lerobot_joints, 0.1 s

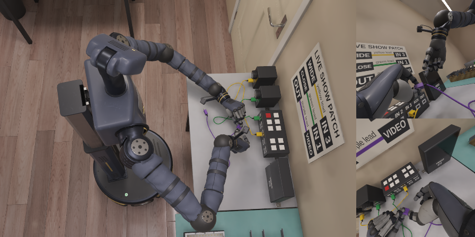R joints 71 59 -88 120 41 -59 150, 548 -174 965, 36 69 -62, 54 -70 -47, 18, tips 15 24 124, 15 70 125, 6 44 74, -10 41 66, -22 39 59. L joints 44 18 -71 68 5 33 53, 566 -116 929, 21 -87 -44, -29 37 -88, 0, tips 15 -35 124, 16 -57 125, 6 -45 63, -10 -43 56, -22 -42 51. Torso joints 735. Base. Camera 109 -556 2322, 12 36 -93, 97 -24 3
{"right_j1.pos": 70.9, "right_j2.pos": 59.1, "right_j3.pos": -88.2, "right_j4.pos": 119.6, "right_j5.pos": 40.7, "right_j6.pos": -59.2, "right_j7.pos": 150.3, "right_grip.pos": 19, "right_thumb_x.pos": 14.8, "right_thumb_y.pos": 23.9, "right_thumb_z.pos": 124.2, "right_index_x.pos": 15.1, "right_index_y.pos": 69.7, "right_index_z.pos": 125.4, "right_middle_x.pos": 6.5, "right_middle_y.pos": 43.6, "right_middle_z.pos": 74.4, "right_ring_x.pos": -9.8, "right_ring_y.pos": 40.5, "right_ring_z.pos": 66.0, "right_little_x.pos": -21.6, "right_little_y.pos": 38.9, "right_little_z.pos": 59.2, "left_j1.pos": 43.8, "left_j2.pos": 17.9, "left_j3.pos": -70.7, "left_j4.pos": 67.8, "left_j5.pos": 5.2, "left_j6.pos": 32.7, "left_j7.pos": 52.8, "left_grip.pos": 0, "left_thumb_x.pos": 14.9, "left_thumb_y.pos": -35.4, "left_thumb_z.pos": 124.1, "left_index_x.pos": 16.0, "left_index_y.pos": -56.6, "left_index_z.pos": 125.2, "left_middle_x.pos": 6.5, "left_middle_y.pos": -45.0, "left_middle_z.pos": 63.1, "left_ring_x.pos": -10.1, "left_ring_y.pos": -43.0, "left_ring_z.pos": 55.8, "left_little_x.pos": -21.9, "left_little_y.pos": -41.7, "left_little_z.pos": 50.6, "t1.pos": 734.8, "forward.pos": 0.0, "left.pos": 0.0, "turn_left.pos": 0.0}

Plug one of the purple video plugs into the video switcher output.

{"right_j1.pos": 70.9, "right_j2.pos": 59.1, "right_j3.pos": -88.2, "right_j4.pos": 119.6, "right_j5.pos": 40.7, "right_j6.pos": -59.2, "right_j7.pos": 150.3, "right_grip.pos": 18, "right_thumb_x.pos": 14.9, "right_thumb_y.pos": 23.8, "right_thumb_z.pos": 124.2, "right_index_x.pos": 14.9, "right_index_y.pos": 69.8, "right_index_z.pos": 125.4, "right_middle_x.pos": 6.3, "right_middle_y.pos": 43.6, "right_middle_z.pos": 74.1, "right_ring_x.pos": -9.8, "right_ring_y.pos": 40.5, "right_ring_z.pos": 66.1, "right_little_x.pos": -21.4, "right_little_y.pos": 38.9, "right_little_z.pos": 59.3, "left_j1.pos": 44.7, "left_j2.pos": 16.6, "left_j3.pos": -70.9, "left_j4.pos": 65.9, "left_j5.pos": 5.2, "left_j6.pos": 33.3, "left_j7.pos": 53.4, "left_grip.pos": 0, "left_thumb_x.pos": 16.9, "left_thumb_y.pos": -52.2, "left_thumb_z.pos": 117.5, "left_index_x.pos": 18.8, "left_index_y.pos": -40.6, "left_index_z.pos": 118.8, "left_middle_x.pos": 6.5, "left_middle_y.pos": -44.9, "left_middle_z.pos": 62.9, "left_ring_x.pos": -10.2, "left_ring_y.pos": -43.6, "left_ring_z.pos": 55.6, "left_little_x.pos": -21.3, "left_little_y.pos": -41.1, "left_little_z.pos": 51.1, "t1.pos": 734.8, "forward.pos": 0.0, "left.pos": 0.0, "turn_left.pos": 0.0}
